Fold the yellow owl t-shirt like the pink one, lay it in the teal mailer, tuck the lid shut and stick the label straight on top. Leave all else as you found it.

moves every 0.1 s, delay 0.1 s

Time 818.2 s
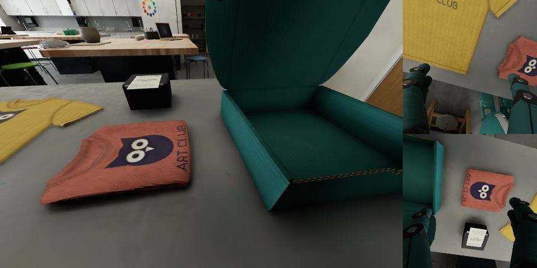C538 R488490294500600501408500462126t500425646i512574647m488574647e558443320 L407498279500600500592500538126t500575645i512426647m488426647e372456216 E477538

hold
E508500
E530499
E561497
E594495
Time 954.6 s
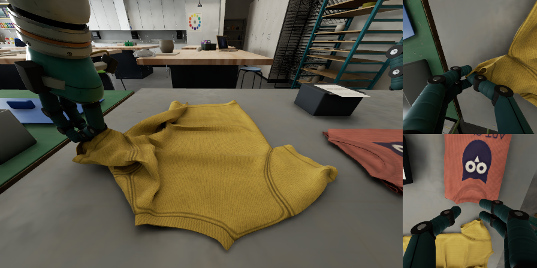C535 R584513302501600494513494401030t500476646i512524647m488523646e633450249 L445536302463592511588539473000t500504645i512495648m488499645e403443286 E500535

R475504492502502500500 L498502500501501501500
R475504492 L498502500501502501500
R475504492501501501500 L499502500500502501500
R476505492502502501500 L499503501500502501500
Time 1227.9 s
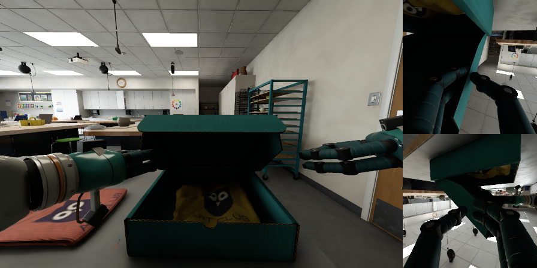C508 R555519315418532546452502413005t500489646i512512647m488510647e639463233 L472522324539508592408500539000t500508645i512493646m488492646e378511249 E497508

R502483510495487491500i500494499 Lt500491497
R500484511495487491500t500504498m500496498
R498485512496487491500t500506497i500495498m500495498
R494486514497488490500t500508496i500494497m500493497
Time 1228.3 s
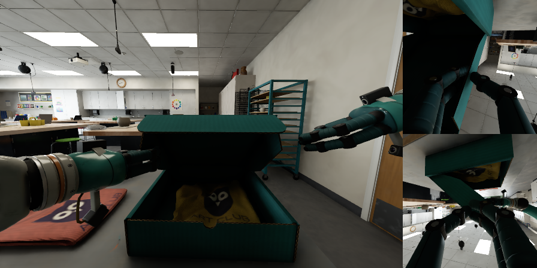C508 R556511319415546527470501405000t500494646i512506647m488505647e638462239 L472522324539508592408500539000t500508645i512493646m488492646e378511249 E497508

R490486516498489489500t500509496i500493497m500492497
R484485519499489488500t500502499i500498499m500497499
R478486521499489487500i500499500m500499500
R474488522499489488500
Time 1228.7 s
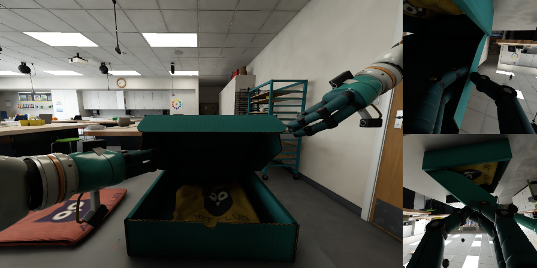C508 R552505325421560511488501401000t500496645i512504646m488503646e633468253 L472522324539508592408500539000t500508645i512493646m488492646e378511249 E497508

R471489521499489488500m500498499
R469492519500489488500m500498499
R468496516500491489500
R464503512500494492500
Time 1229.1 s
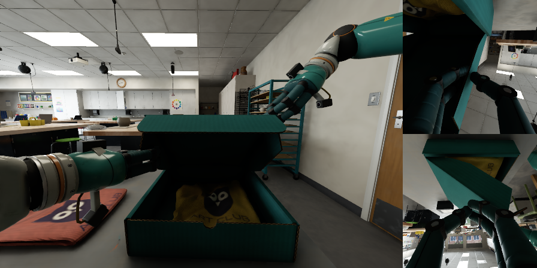C508 R540501334432574497505501400000t500495645i512505646m488504647e620470273 L472522324539508592408500539000t500508645i512493646m488492646e378511249 E497508

R461509509501496494500
R461515506501497495500
R464518503501497496500
R476518497
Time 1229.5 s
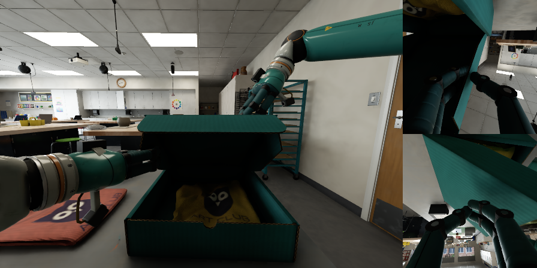C508 R524504338441580492513500401000t500495645i512505646m488504647e606471286 L472522324539508592408500539000t500508645i512493646m488492646e378511249 E497508

R490515493500500499500
R499509494500500499500
hold
R500501500
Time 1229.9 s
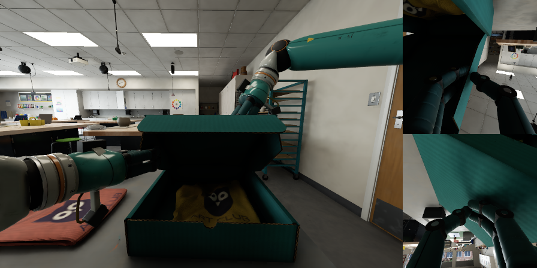C508 R518510336443582492514500401000t500495645i512505646m488504647e603473288 L472522324539508592408500539000t500508645i512493646m488492646e378511249 E497508

hold
hold
hold
Rt500502499
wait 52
Lt500492497
L498500500t500496498i500506497m500505498
L497500500t500501500i500499500m500499500
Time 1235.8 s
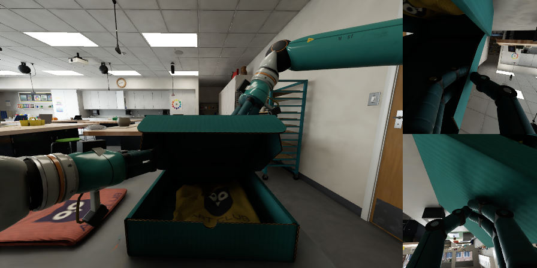C508 R518511336443582492515500401000t500495645i512504646m488504647e603473288 L471522324539508592408500539000t500508645i512493646m488492646e378511249 E497508

L497500500t500502500i500498500m500498500
Lt500503500i500497500m500497500
Lt500504500i500497500m500497500
Lt500509500i500492500m500492500
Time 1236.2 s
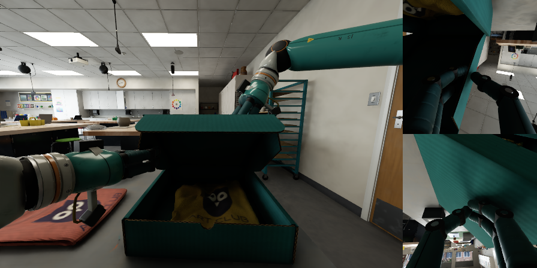C508 R518511336443582492515500401000t500495645i512505646m488504647e603473288 L471522324539509592408500539004t500510645i512490646m488489647e377510248 E497508

Lt500510500i500491500m500491500
hold
hold
hold
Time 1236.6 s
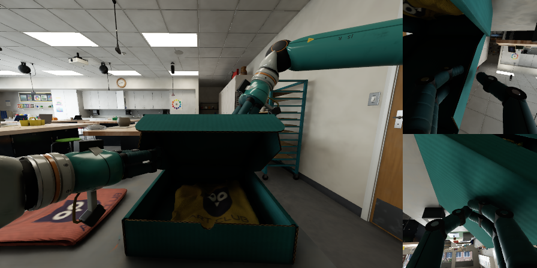C508 R518511336443582492515500401000t500495645i512504646m488504647e603473288 L471522324539509592408500539022t500520645i512481646m488481647e377510248 E497508

Li500499500
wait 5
L500505494500503500500
L500510489500506500500
L497513485500510500500
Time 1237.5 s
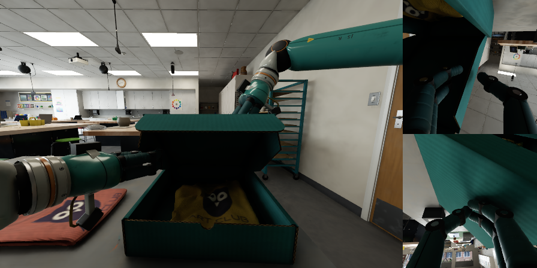C508 R518511336443582492515500401000t500495645i512504646m488504647e603473288 L471524322542509591409500542024t500521645i512480646m488480647e377510247 E497508

L494514483499514501500
L491512484498517501500
L488508487498517501500
L485504492497516503500
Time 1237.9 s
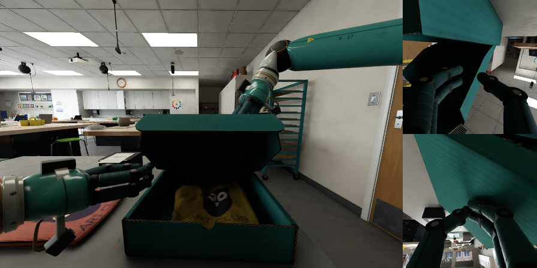C508 R518511336443582492515500401000t500495645i512504646m488504647e603473288 L468529315560511580420500560024t500521645i512480646m488480647e370505238 E497508

L484501496496516504500
L484499499496516505500
L482500500495515505500
L483500501496512504500
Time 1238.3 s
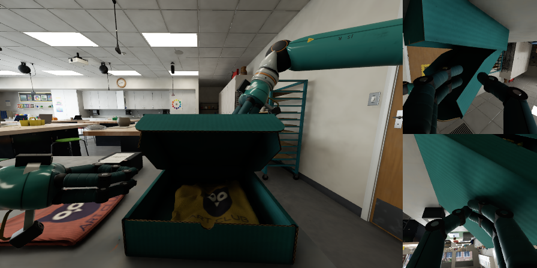C508 R518511336443582492515500401000t500495645i512504646m488504647e603473288 L462529313576519562437499577024t500521645i512480646m488480647e365499228 E497508

L487499501498508503500
L494498501499505501500
L499499500
L500499500500500500500
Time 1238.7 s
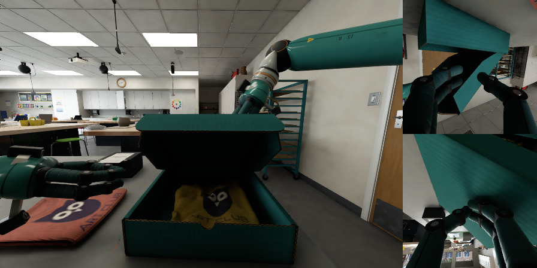C508 R518511336443582492515500401000t500495645i512504646m488504647e603473288 L457529313581524553445500584024t500521645i512480646m488480647e366505223 E497508

hold
L501500500
hold
L500500500
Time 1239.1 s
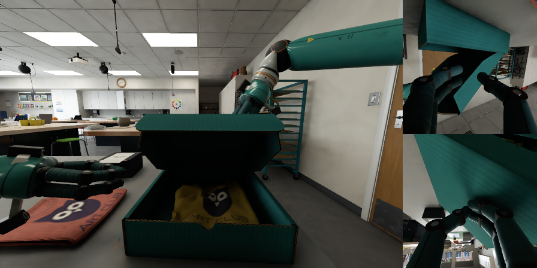C508 R518511336443582492515500401000t500495645i512504646m488504647e603473288 L457529313581524553445500584024t500521645i512480646m488480647e366505223 E497508

hold
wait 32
R500501498 L499500497502503502500t500496500i500505500m500505500
R500503496 L497501493504505504500
R500505495 L495502489505508507500t500496500m500505500
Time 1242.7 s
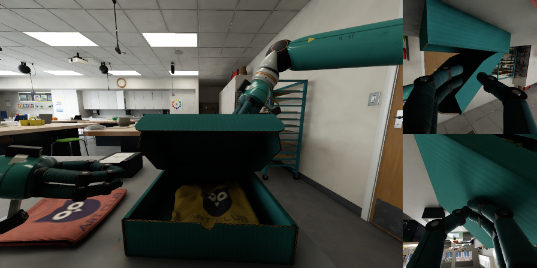C508 R518511335443582492515500401000t500495645i512504646m488504647e603473287 L457529312582525551448497585021t500519645i512482647m488482647e366505222 E497508

R500506494 L496502485506511509500t500496500i500505500m500505500
R500507493 L498501485507512509500t500496500i500505500m500505500
R500508493 L500502484508512509500t500496500i500505500m500505500
R500508493 L503502483508511510500t500496500i500505500m500506500
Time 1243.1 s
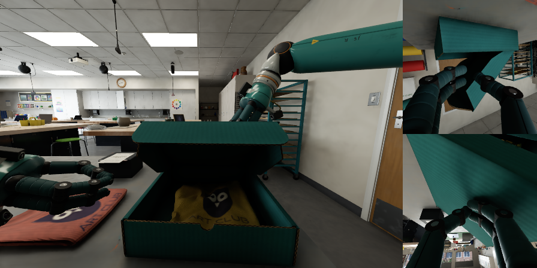C508 R518513333443582492514500401000t500495645i512503646m488504647e605474286 L456530306586531541463483591010t500515645i512488647m488487647e365505220 E497508

R500508493e505499497 L506502482508512510500t500496500i500505500m500506500
R500508494 L507501482508512510500t500496500i500505500m500506500e498495501
R500507494 L506501482507511509500t500496500i500505500e499494501
R500506495 L506500484502507507500t500496501
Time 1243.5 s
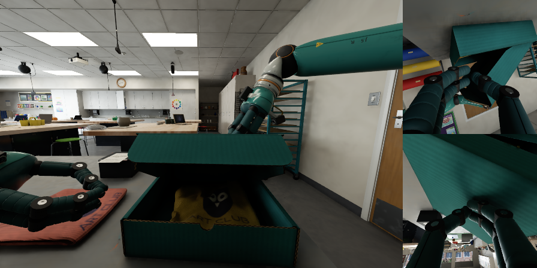C508 R518516330443582492514500401000t500495645i512503646m488504647e606474285 L458531298587540530483467593000t500510645i512493647m488494647e364502220 E497508

R500505496 L506500488497503504500t500498500i500501499
R500505498 L506500490492498501500t500497499i500503499m500504499
R500503499 L505499491488494499500t500492496i500507497m500507497
R500503498 L505499491485492498500t500488494i500510496m500510495
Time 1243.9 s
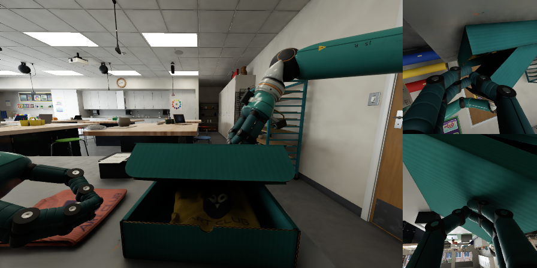C508 R518518329443582492515500401000t500495645i512503646m488504647e607475284 L461531292585545526485473595000t500507645i512496646m488496647e363497221 E497508

R500503498 L506500492485491498500t500491496i500507497m500507497
R500502499 L506500492486492498500t500499500i500501500m500501500
R500502499 L506499492486492498500
R500503499 L506499493485492498500
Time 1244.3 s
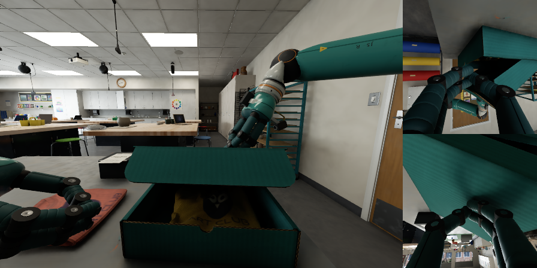C508 R517519328443582492515500401000t500495645i512503646m488504647e608475284 L463531289583549526473495596000t500506645i512497646m488497646e362489222 E497508

R500503499 L507500494485492498500t500499499m500501499
L508500495486492497500i500501499
R500502499 L508499495486492498500
L507499495485492498500t500498499
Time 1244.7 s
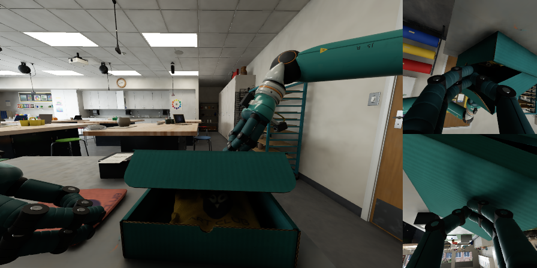C508 R517520328443582492515500401000t500495645i512503646m488504647e608476284 L466531286582551526461517591000t500506645i512497646m488497646e362484225 E497508

R500502499 L508499495485492498500
R500502499 L509500496485492498500
R500502499 L509500497485491498500
R500502499 L509499498486491498500
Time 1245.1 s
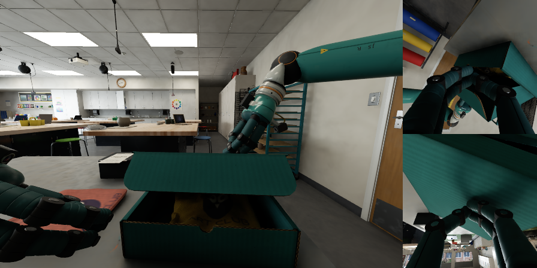C508 R517521328443582492515500401000t500495645i512503646m488504647e608476284 L469531284580555524451537579000t500506645i512497646m488497646e362482229 E497508

R500502498 L509499498486492498500
R500502498 L509500499485492498500
R500502499 L510500500485492498500
R500503499 L511499500486492498500
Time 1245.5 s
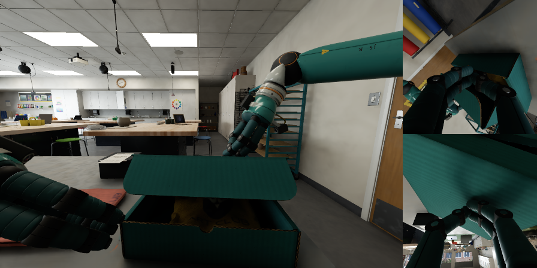C508 R517521327443582492515500401000t500495645i512503645m488504647e608476284 L473531284579557522443554562000t500506645i512497646m488497646e364484233 E497508

R500503499 L513499501486491498500
R500503498 L519497503490492500500
R500504498 L525496504494493502500
R500504498 L528495506496493503500
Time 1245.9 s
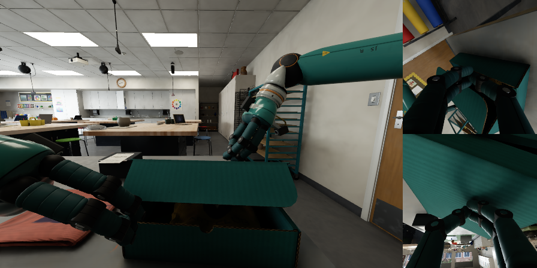C508 R517522326443582492515500401000t500495645i512503645m488504647e609477284 L480530284577560521438564545000t500506645i512497646m488497646e367491240 E497508

R500504498 L529494506497494503500
R500504498 L528494506497495502500e527521534
R500503499 L528494506497495502500e530523531
R500503499 L528494507498495502500e537531528
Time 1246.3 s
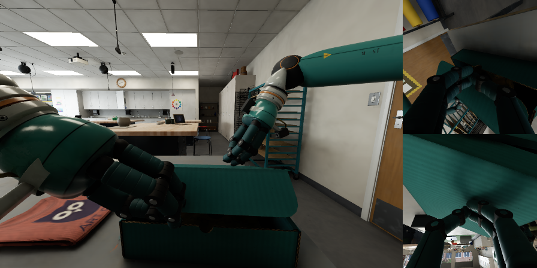C508 R517524326443582492515500401000t500495645i512503645m488504647e609477283 L494528287572565525431563535000t500506645i512497646m488497646e381504257 E497508

R500503499 L527494507498496502500e540534523
L522496505498497501500e534526517
R500502499 L516496503499498501500e524515512
L508498502
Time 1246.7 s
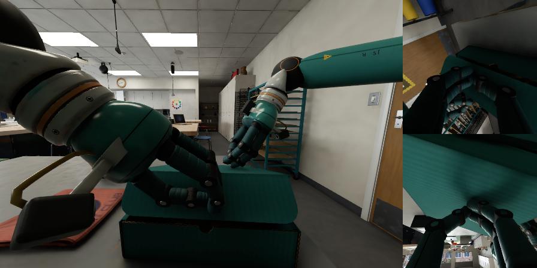C508 R517524325443582492515500401000t500495645i512503645m488504647e609478283 L504526290570567527428563530000t500506645i512497646m488497646e395515265 E497508

Ri500501500 L502499501500499500500
Rt500502499
hold
hold
Rt500503499m500498499
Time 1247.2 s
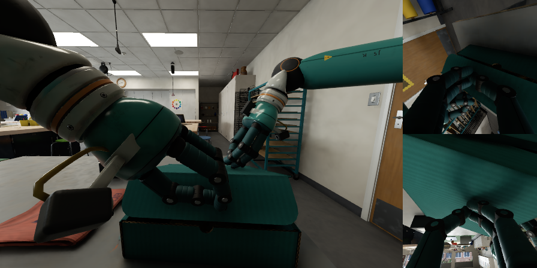C508 R517525325443582492515500401000t500495645i512503645m488504646e609478283 L504525290569567527428563529000t500506645i512497646m488497646e396516266 E497508

hold
hold
hold
Rt500502499
hold
hold
hold
Rm500498499
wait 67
L499502501e501504498
L498503502500501500500e501508495
L498505502e501510493
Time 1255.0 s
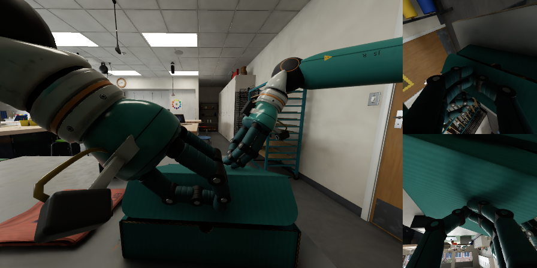C508 R517525325443582492515500401000t500495645i512503645m488504646e609478283 L504526290569567527428563530000t500506645i512497646m488497646e396516265 E497508

L498507502500501500500e501509492
L498508501e500508493
L499509500i500502500m500504500
L500509500t500496498i500504499m500506498
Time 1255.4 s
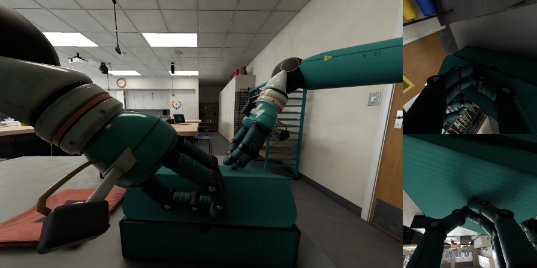C508 R517525325443582492515500401000t500495645i512504646m488504646e609478283 L503529291570567526429563531000t500506645i512497646m488496646e396520262 E497508

L500509500t500496499m500506498
L500509500
Ri500499500 L500508501
R500501500t500503499 L500507504t500496498
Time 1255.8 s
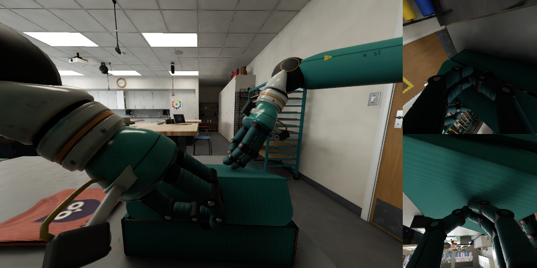C508 R517525325443582492515500401000t500495645i512504646m488504646e609478283 L503533291570567526429563531000t500506645i512498646m488498647e396523260 E497508

L500507506
R500502500 L501506507
Rt500502499 L501504507t500499500i500500499m500500499
R500501499 L500503507
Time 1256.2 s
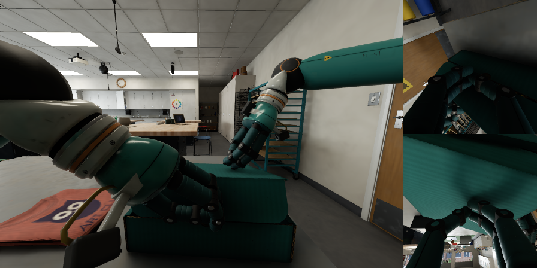C508 R517525325443582492514500401000t500495645i512504646m488504646e609478283 L503535293570567526428563531000t500505645i512498646m488498646e396523259 E497508

L500502505i500501500
L500501503t500498499i500502500m500502499
hold
Lt500499499i500502499m500502499
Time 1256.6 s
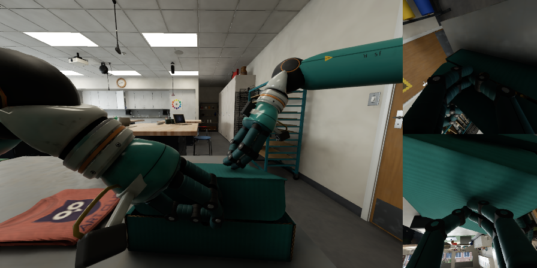C508 R517525325443582492514500401000t500495645i512503645m488504646e609478283 L503535295570567526428563531000t500505645i512497647m488496646e396524259 E497508

hold
hold
Lt500498499
hold
L500500501
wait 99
Rt500503499
hold
hold
hold
Rt500502499
hold
hold
hold
hold
hold
hold
hold
hold
hold
hold
hold
hold
hold
hold
hold
hold
hold
hold
hold
hold
hold
hold
hold
hold
hold
hold
hold
hold
hold
hold
hold
Rt500503499
hold
hold
Rt500502499
hold
hold
hold
hold
hold
hold
hold
hold
hold
hold
hold
hold
Rt500503499
hold
hold
Rt500502499
hold
hold
hold
hold
hold
hold
hold
hold
hold
hold
hold
hold
hold
hold
hold
hold
hold
Rt500503499
hold
hold
Rt500502499
hold
hold
hold
R500498502500501500500t500499500i500503501m500501500
R500496505499501500500t500480504i500522505m500520504
R500496506499501501500t500455504i500541505m500542504
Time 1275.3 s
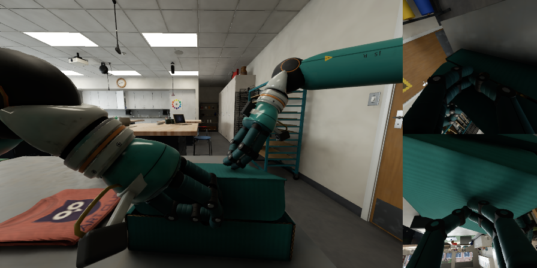C508 R517525325443582492514500401000t500494645i512505646m488505647e609477283 L503535295570567526428563531000t500506645i512497646m488497646e396523259 E497508

R500497506499502501500t500445500i500555500m500555500
R500500505498502500500i500550496m500543497
R500500506498502500500t500477495i500539491
R500501506499502501500i500527491m500510497
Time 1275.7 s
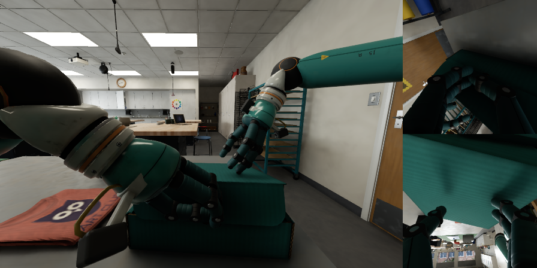C508 R517523328443581491511497401099t500441647i512557648m488557649e608478284 L503535295570567526428563531000t500506645i512497646m488497646e396523259 E497508

R499501506499502501500i500510497
R500501507498503500500t500499500i500495502
R500502507498503500500t500501500i500490504
R500502507498503501500t500501500i500491503
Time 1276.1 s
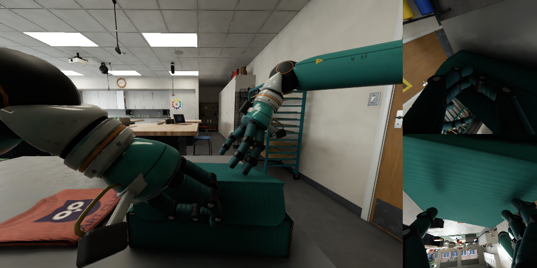C508 R517524330442581491508495400115t500435645i512573644m488563647e607478285 L503535295570567526428563531000t500506645i512497646m488497646e396523259 E497508

R500502508498503501500
R500501508498502501500i500497501
R500502508498502501500
R500502508498503500500i500499500
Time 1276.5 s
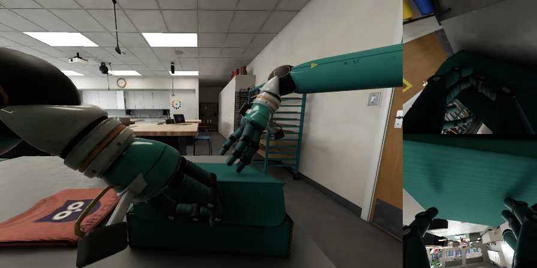C508 R517525334440580491504492400110t500436645i512564647m488563647e605480286 L503535295570567526428563531000t500506645i512497646m488497646e396523259 E497508

R501503508498503500500
R501503508498503501500
R500503508498503501500
R500502508498503500500
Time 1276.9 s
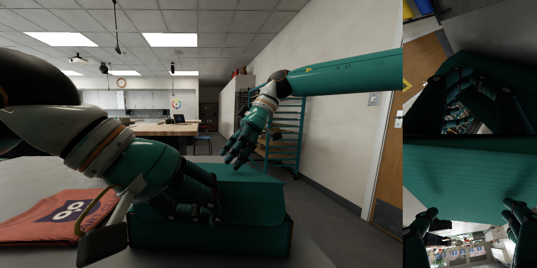C508 R518526337439579491500489401109t500436645i512563647m488563647e604480287 L503535295570567526428563531000t500506645i512497646m488497646e396523259 E497508

R500502508498503500500
R500503508498504501500
R500503508498504501500
R500503508497503501500
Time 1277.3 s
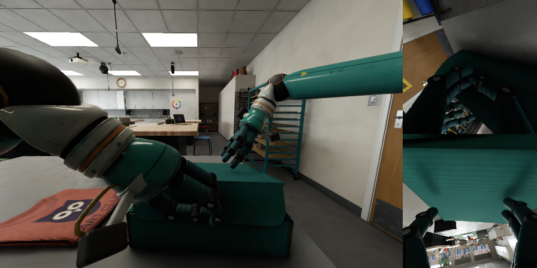C508 R518527341438578491496486401109t500436645i512563647m488563647e602481288 L503535295570567526428563531000t500506645i512497646m488496646e396523259 E497508

R500503508497503500500
R500503508498503500500
R500503508498503501500
R500503508498503501500
